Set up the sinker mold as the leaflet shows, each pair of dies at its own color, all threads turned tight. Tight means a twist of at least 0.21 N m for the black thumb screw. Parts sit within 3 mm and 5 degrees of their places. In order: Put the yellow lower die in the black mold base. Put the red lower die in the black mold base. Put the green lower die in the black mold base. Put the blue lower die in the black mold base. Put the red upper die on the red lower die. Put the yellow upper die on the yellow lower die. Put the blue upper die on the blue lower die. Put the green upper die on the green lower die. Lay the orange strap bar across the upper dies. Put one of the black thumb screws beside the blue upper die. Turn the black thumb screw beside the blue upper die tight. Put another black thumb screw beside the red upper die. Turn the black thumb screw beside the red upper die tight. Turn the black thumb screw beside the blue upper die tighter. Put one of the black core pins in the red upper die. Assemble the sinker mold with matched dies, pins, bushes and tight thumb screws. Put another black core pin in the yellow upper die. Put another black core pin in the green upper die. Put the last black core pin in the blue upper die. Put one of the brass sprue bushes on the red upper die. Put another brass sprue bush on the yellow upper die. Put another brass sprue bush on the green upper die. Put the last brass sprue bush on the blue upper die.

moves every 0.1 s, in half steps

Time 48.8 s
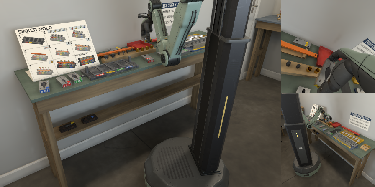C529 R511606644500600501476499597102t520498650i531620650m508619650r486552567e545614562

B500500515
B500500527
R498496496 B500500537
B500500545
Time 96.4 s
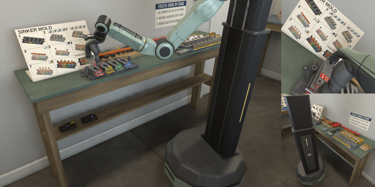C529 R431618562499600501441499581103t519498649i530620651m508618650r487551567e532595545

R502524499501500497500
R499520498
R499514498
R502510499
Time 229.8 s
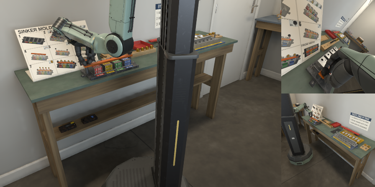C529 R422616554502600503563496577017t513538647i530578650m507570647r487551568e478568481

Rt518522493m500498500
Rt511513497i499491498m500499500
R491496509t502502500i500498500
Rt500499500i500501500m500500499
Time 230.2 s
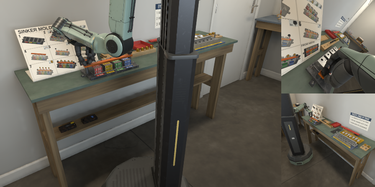C529 R422616554503600503563496577017t513538647i530578650m508570648r487551568e477568481

Rm500501500
Rt502500500i500501500m500501500
Rt503500500i500501500m500501500
Rt504498500i500504500m500504500
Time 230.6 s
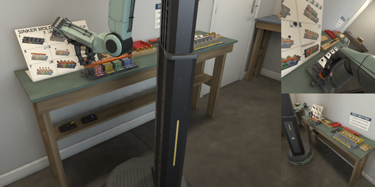C529 R422615554502600503564496577023t511534648i530579650m507572648r487551568e477568482

Rt507492500i500508500m500512500r500498505
R496500502498486501500t509488500i500510500m500517501r500499506
R500504500498452501500m501516501r500499506
R504504498500428500500t502496501i501503500m501506501r500499506
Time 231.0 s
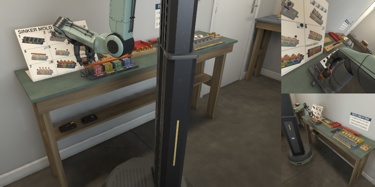C529 R421616555502600502550497586047t520523648i530589650m508589649r487550573e481568479

R505500498500422500500i501499500r500499506
R504498498500426500500m500498501r500499505
R501500497501434502500i500499500
R500502500501438502500
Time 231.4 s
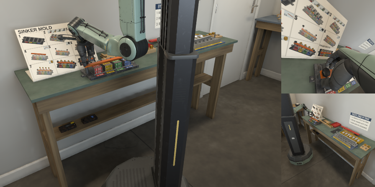C529 R421616555501600503497497600047t519523649i531589650m508589650r487549580e494568470

R500502500501442502500
R502500499501446502500
R502498499500450500500
R502500499500452500500
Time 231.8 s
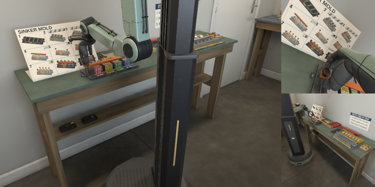C529 R421616555499600503461497592047t519523649i531589650m508589650r487549580e497568465

R500500500499464503500
R501500502499484503500
R501500502500496500500
hold
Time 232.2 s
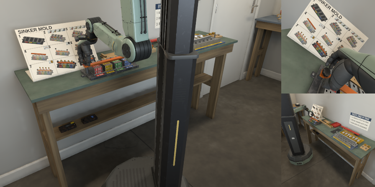C529 R421616555498600502442497581047t519523649i531589650m508589650r487549580e496568464

hold
Rt500504500i500496500m500496500
Rt500507500i500493500m500493500
Rt500510500i500490500m500490500
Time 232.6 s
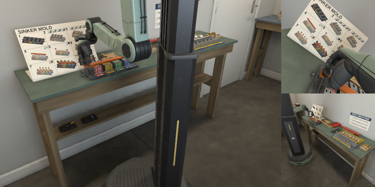C529 R421616555499600502442497581037t519528649i531584650m508584650r487549580e496568464

Rt500511500i500489500m500489500
Rt500503499i500498499m500498499
Rt501513496i499493498m500494497r500500498
Rt503525491i498487496m499490495r500500496
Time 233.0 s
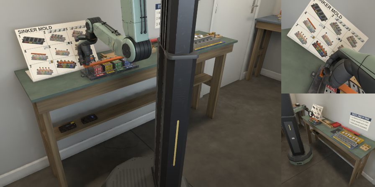C529 R422616555499600502442497581024t519535648i531578650m508577649r487549579e496568464

Rt504532488i497483495m499485494
R499498498500512500500t503528490i498485495m499488495r500500496
R499498498500532500500t503521493i498487496m500491497r500500497
R498498501500544500500t505525492i498485496m500489496r500500497
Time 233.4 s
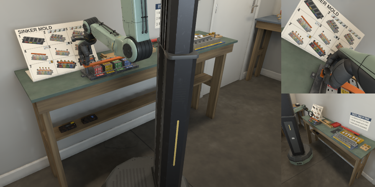C529 R421616554499600502455498589022t516536647i531577649m508577649r487549574e497568464

R500498500500550500500t507529490i497484495m499486495r500500497
R501498502502554499500t510532489m499484494r500501497
R503498503502548499500t513531489r500501497
R503498503500528500500m499484493r500501497
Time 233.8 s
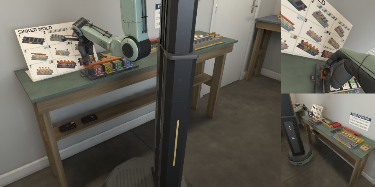C529 R421616555499600503488497599021t511536647i532575649m508576649r487550570e496568468

Rt516529490i497487495m499486494r500501497
Rt517528491i497487496m499487495
Rt518527491i497488496m500489495r500502499
R501498502500512500500t518526491
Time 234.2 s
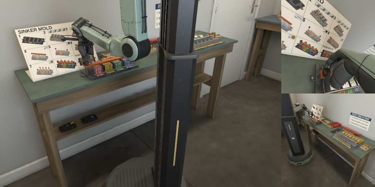C529 R421616555499600503491497599020t512536647i532575649m507575649r487551568e495568469

R501498502500538500500t518525492m500490496
R501498502500552500500t518525492
R503498503499534498500m500489495
Rm500488495
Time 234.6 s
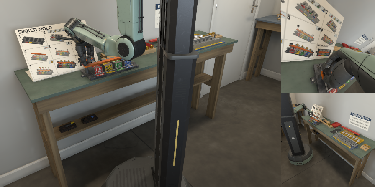C529 R420616554500600503515497599021t516536648i532574649m507577649r487552568e491569473

hold
hold
Rt510517496i497493498m500492497
R505496502t502504499i499498499m500498499
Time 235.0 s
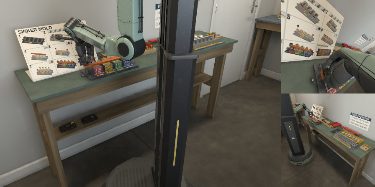C529 R420616555500600503515497599021t516535648i532575649m507577649r487552568e491569473

Rt500499500i500501500m500501500
hold
Ri500500499m500501500
R502496499t500501500i500500499m500502500
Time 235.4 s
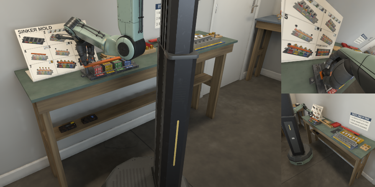C529 R421615555501600503516497599026t516533648i533577649m507578649r487552568e490569473

R502476499t500498499i500503500m500504500
R506458504500494500500t501493499i499508500m500508500r500498504
R523466516500478500500t502490500i499511500m500510500r500499506
R541482528500462500500t503493501i499508501m501507501r500499506
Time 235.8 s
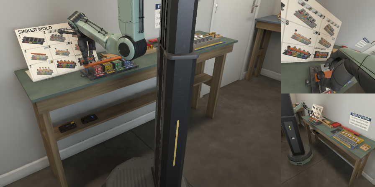C529 R425609557500600503505497600042t517525648i532586649m507587649r487551572e492568472

R547492531498456501500i499504501r500499506
R544498530500458500500r500498505
R540500530502460499500r500498505
R539500528500460500500
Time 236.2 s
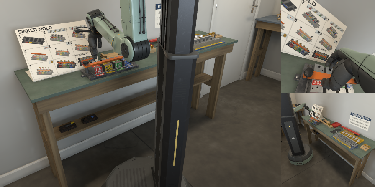C529 R433608563500600502476498597046t519524648i531588650m508589650r487549578e495568466

R539500528500462500500
R542500529502462499500
R543500531502462499500
R543502531500460500500
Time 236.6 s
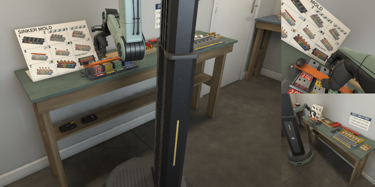C529 R443608571498600502445497584046t519524648i531588650m508589650r487548580e491568466

R542502529500458500500
R545500532500456500500
R549500537500452500500
R555500539500448500500
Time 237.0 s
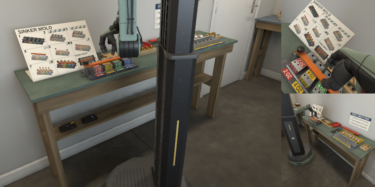C529 R454608578497600502419496559046t519524648i531588650m508589650r487548580e488569477

R556500541499444498500
R557500544499442498500
R559500544499442498500
R559500544499442498500
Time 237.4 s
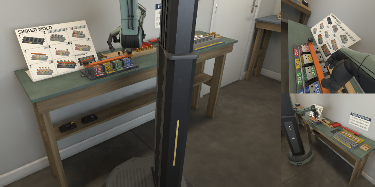C529 R467608588497600501402497518046t519524648i531588650m508589650r487548580e490566499

R559500544499442498500
R558500542499444498500
R556502541499446498500
R546510534499454498500
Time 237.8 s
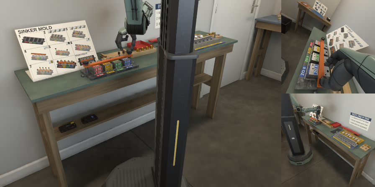C529 R480609597497600499403497476046t519524648i531588650m508589650r487548580e496556523

R530528524499468498500
R516534510502484499500
R505528502502494499500
R502516499
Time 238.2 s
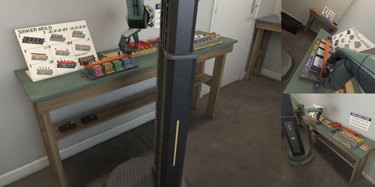C529 R483615599497600499407497464046t519524648i531588650m508589650r487548580e498551531

R500506500
hold
hold
Rt500503500i500496500m500496500
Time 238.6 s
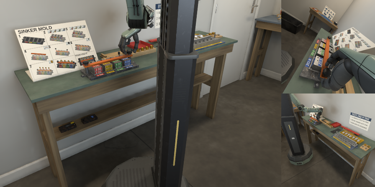C529 R483616599497600499406497465046t519524648i531588650m508589650r487548580e498551531

Rt500507500i500492500m500492500
Rt500510500i500490500m500489500
Rt500511500i500489499m500489499
Rt500509500i500494499m500494499
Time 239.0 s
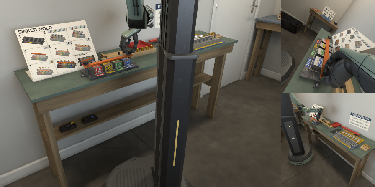C529 R483616599497600499406497465026t519533649i531578650m508578650r487548580e498551531

Rt500498500i500499500m500498499
Rt501510496i498494498m499493497r500500498
Rt503524492i498487496m499487495r500500496
Rt504533488i497482494m499483493
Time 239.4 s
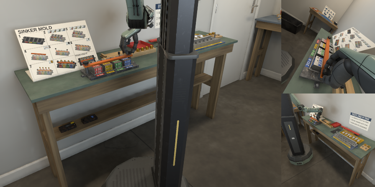C529 R483616599497600499406497465023t519535648i531577650m508576650r487548577e497551531

Rr500500496
R502498499500516500500t504532488i497482494m499483493r500500497
R502498499500544500500r500500497
R500498500500564500500r500501497
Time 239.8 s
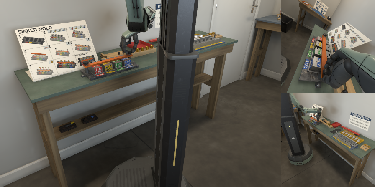C529 R483616599497600499401497486022t517535648i531576650m508577650r487548573e498554527

R500500500502568499500r500501497
R501498502502552499500t507531489i498484495m500484493r500501497
R501498502500526500500
Rt508529490i498485495r500501498
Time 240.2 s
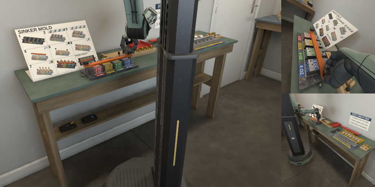C529 R483616599497600500401497517022t516535648i532575650m509577650r487550570e497560515

Rt509528491i497487496m499485494r500501498
Rt508526491
R503500501502516499500t508525492i497488496m498486494r499502499
R503500501502544499500t508524492
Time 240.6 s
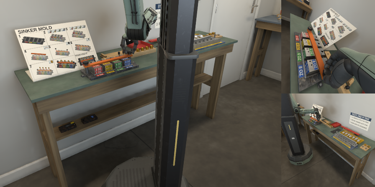C529 R483616599497600500402497521022t517535648i531576650m509577650r487551568e497561514

R503500501500562500500t508523493m499487495
R501500502500568500500
R501500502502570499500t508525492i497486496m499486495
R502500499502568499500
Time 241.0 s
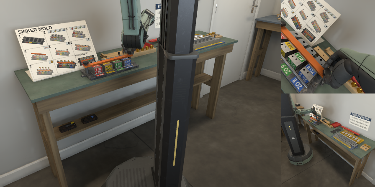C529 R483616599498600501429497570022t517535648i531576650m508577650r486552568e493566499

R502498499502552499500
R502500499502526499500
R503500501
Rt511524492i498488496
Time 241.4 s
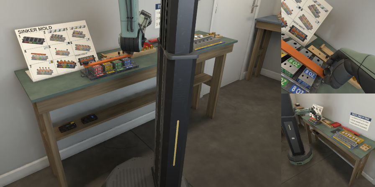C529 R483616599498600503442497581022t515535648i531576650m507577650r486552568e491567492

Rm500487494
R503500501499516498500t512523493
R501500502499542498500
R500500500500556500500
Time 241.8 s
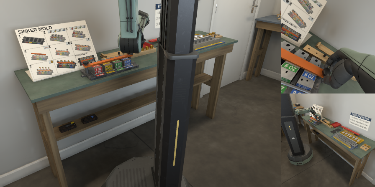C529 R483616599499600503459497591022t516534648i532576650m508575649r486552568e490568488

R499500498500558500500
R499500498500556500500t511524492m500489496
R500498500502536499500t509525491i496487495m500487495
R503498501502514499500
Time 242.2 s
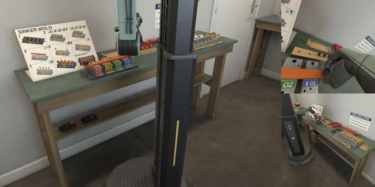C529 R482616599500600503488497599021t518535648i532575650m508576650r486552568e488568482

hold
Rt511526492
R503498501500504500500t511526491
R504498500498522501500m499486494
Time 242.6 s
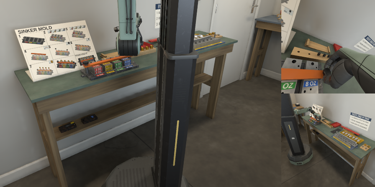C529 R482616599500600504490496599021t518535648i532575650m508576650r486552568e488568482

R503500501498542501500
R503498501499546498500
R504498500499528498500
R504498500500510500500
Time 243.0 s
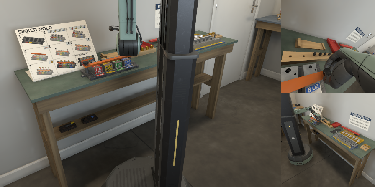C529 R482616599500600503515497599021t517535648i531574649m508576649r486552568e488568481

hold
Rt513527491i497487496
R504498500500510500500
R504498500500530500500
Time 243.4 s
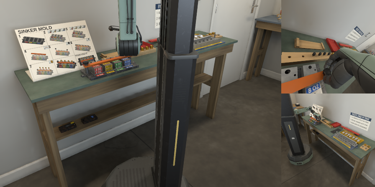C529 R482616599500600503518497598021t517535648i532574650m508576649r486552568e488568481

R504498500500548500500
R504498500499540498500t514525492i496488496m500487495
R504498500499520498500
Rt516524492i496489496
